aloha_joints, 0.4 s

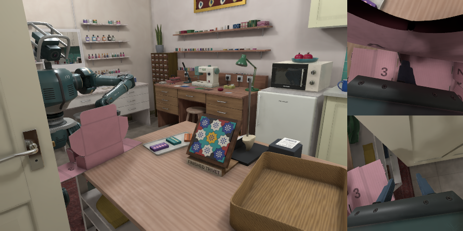R joints 94 66 -123 108 -122 44 -115, 484 -335 20, 43 2 -90, -11 -99 -8, 57. L joints 90 27 -105 99 64 -68 79, 522 75 78, 39 -2 -92, -2 -100 1, 0. Torso joints 357. Base. Camera 1536 -593 557, -63 72 -29, 76 65 -4
[1.566, 0.463, -1.833, 1.722, 1.120, -1.192, 1.381, 0.00, 1.643, 1.152, -2.150, 1.883, -2.121, 0.771, -2.010, 0.52, 0.357, 0.000, 0.000, 0.000]

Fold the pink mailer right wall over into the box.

[1.540, 0.456, -1.848, 1.694, 1.120, -1.174, 1.370, 0.00, 1.606, 1.128, -2.151, 1.852, -2.146, 0.745, -1.988, 0.52, 0.356, 0.000, 0.000, 0.000]
